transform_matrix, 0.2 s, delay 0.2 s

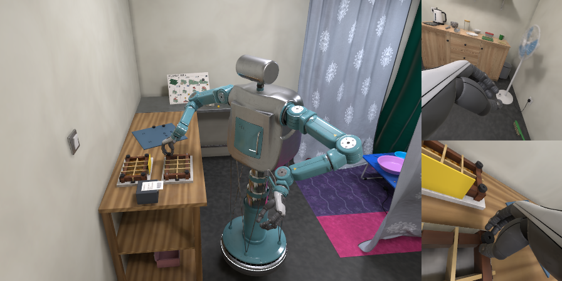R 337 -495 64, 0 -1 -100, 33 -94 0, 30, tips 15 24 124, 24 69 126, 6 69 125. L 505 423 222, 78 -26 -57, -31 -95 0, 13, tips 15 -33 124, 21 -61 125, 4 -61 125. Base. Camera 1190 926 1020, -58 -67 -47, -75 66 -1
right matrix: 0.944 0.329 -0.005 0.337 0.329 -0.944 -0.006 -0.495 -0.006 0.004 -1.000 0.064; gripper: 0.030; thumb: 0.015 0.024 0.124; index: 0.024 0.069 0.126; middle: 0.006 0.069 0.125
left matrix: 0.543 -0.308 0.781 0.505 -0.173 -0.951 -0.255 0.423 0.822 0.004 -0.570 0.222; gripper: 0.013; thumb: 0.015 -0.033 0.124; index: 0.021 -0.061 0.125; middle: 0.004 -0.061 0.125
base: 0.000 0.000 0.000

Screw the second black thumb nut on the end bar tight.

right matrix: 0.333 0.943 0.007 0.338 0.943 -0.333 0.001 -0.494 0.003 0.006 -1.000 0.065
left matrix: 0.544 -0.308 0.781 0.505 -0.173 -0.951 -0.255 0.423 0.821 0.004 -0.571 0.222; middle: 0.004 -0.060 0.125
